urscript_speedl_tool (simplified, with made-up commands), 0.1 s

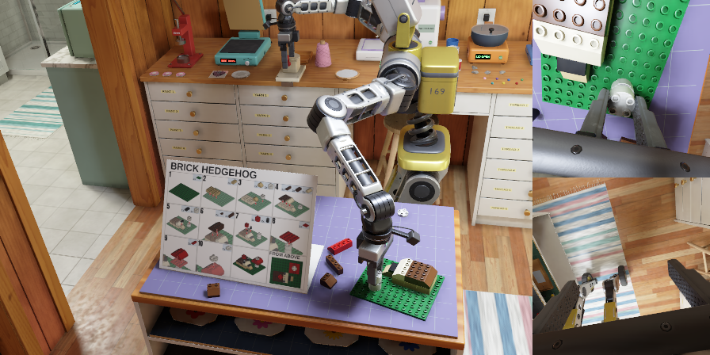R 25 790 2051, 0 100 0, 25 0 97, 110. L 195 961 1003, 0 100 0, -52 0 -86, 30. Base. Camera 1019, -4 55 84, 100 8 0

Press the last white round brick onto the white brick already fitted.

right: speedl(in_tool([0.000, 0.000, 0.000, 0.00, 0.00, 0.00]), a=5)
right: rq_move(0)
left: speedl(in_tool([-0.001, 0.001, 0.019, 0.00, 0.00, 0.00]), a=5)
left: rq_move(255)
set_base([0.000, 0.000, 0.00])
